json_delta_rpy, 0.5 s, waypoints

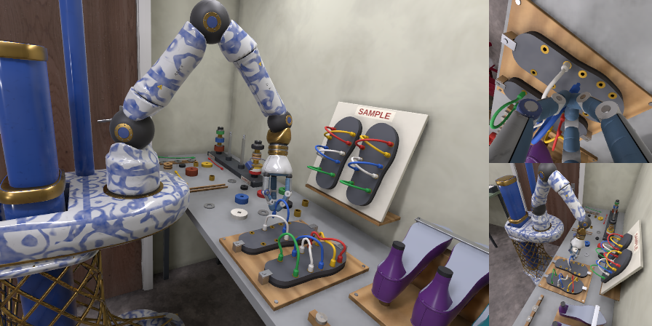R 418 -199 104, -14 -30 -94, 99 5 -16, 0, tips 0 -7 148, 1 2 146, -7 6 148. Base. Camera -50 -770 451, 50 82 -29, 86 -50 9

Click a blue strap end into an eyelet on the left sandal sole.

{"arm": {"position": {"x": -0.7, "y": -0.1, "z": -7.9}, "rotation": {"roll": -0.1, "pitch": -0.2, "yaw": 0.2}, "grip": 0.42, "thumb": {"thumb_x": 0.0, "thumb_y": 37.8, "thumb_z": -31.9}, "index": {"index_x": -36.6, "index_y": -22.7, "index_z": -45.6}, "middle": {"middle_x": 43.8, "middle_y": -27.1, "middle_z": -50.9}}, "base": {"forward": 0.0, "left": 0.1, "turn_left": 0.0}}
